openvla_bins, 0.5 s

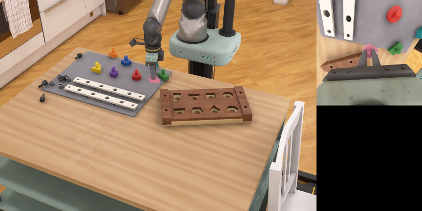R -20 -136 1848, 1 80 60, 15 -59 79, 14. Camera 1098, -1 -80 -60

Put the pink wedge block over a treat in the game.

151 137 80 128 70 85 0
